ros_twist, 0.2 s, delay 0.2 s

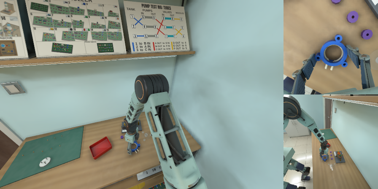R 435 174 803, 0 0 -100, 91 -40 0, 89. Base. Camera 9 130 1536, 85 -5 -52, -6 -100 0

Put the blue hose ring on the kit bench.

twist: {linear: {x: 0.000, y: 0.000, z: 0.003}, angular: {x: 0.00, y: 0.00, z: 0.00}}
gripper: {position: 0.080}
cmd_vel: {linear: {x: 0.000, y: 0.000}, angular: {z: 0.00}}
